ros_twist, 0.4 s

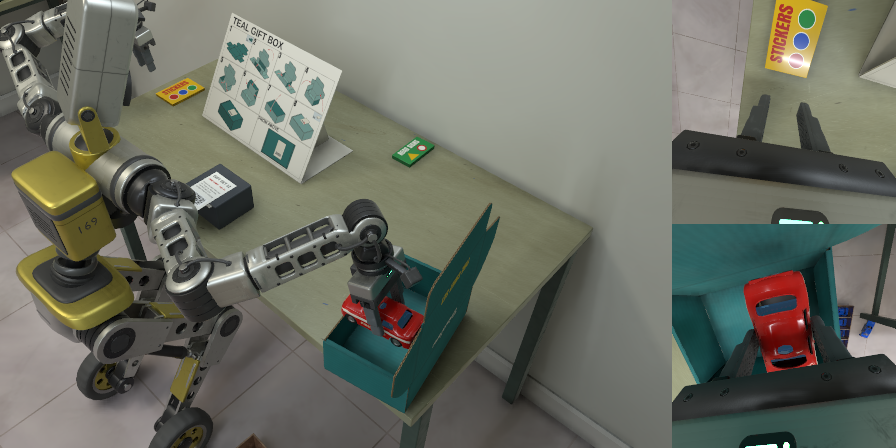R 157 -696 929, 4 -26 -97, -99 -15 0, 65. L 398 353 916, 14 0 -99, -2 -100 -1, 35. Base. Camera -393 -1068 1818, 53 47 -71, 66 -75 -1

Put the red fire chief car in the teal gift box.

right_twist: {linear: {x: 0.005, y: -0.028, z: -0.140}, angular: {x: 0.00, y: 0.00, z: 0.00}}
right_gripper: {position: 0.062}
left_twist: {linear: {x: 0.000, y: 0.000, z: 0.000}, angular: {x: 0.00, y: 0.00, z: 0.00}}
left_gripper: {position: 0.035}
cmd_vel: {linear: {x: 0.000, y: 0.000}, angular: {z: 0.000}}
